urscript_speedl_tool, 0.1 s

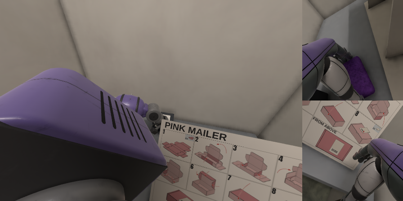R 320 377 -84, -1 100 -1, 36 2 93, 96, tips 15 -12 123, 21 104 125, 4 107 125, -13 107 122. L 119 477 338, 3 100 -6, -100 3 2, 96, tips 15 12 123, 21 -104 125, 4 -106 126, -12 -107 122. Base. Head 66 31. Camera 494, 0 52 85, 100 0 0

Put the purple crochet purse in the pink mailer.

speedl(in_tool([0.000, 0.000, 0.000, 0.00, 0.00, 0.00]), a=5) # right
rq_move(0) # right
set_thumb([0.000, 0.000, 0.000]) # right
set_index([0.000, 0.000, 0.000]) # right
set_middle([0.000, 0.000, 0.000]) # right
set_ring([0.000, 0.000, 0.000]) # right
speedl(in_tool([0.000, 0.000, 0.000, 0.00, 0.00, 0.00]), a=5) # left
rq_move(0) # left
set_thumb([0.000, -0.026, 0.003]) # left
set_index([0.000, 0.013, 0.001]) # left
set_middle([0.000, 0.000, 0.000]) # left
set_ring([0.000, 0.000, 0.000]) # left
set_base([0.000, 0.000, 0.00])
set_head([0.00, 0.00])
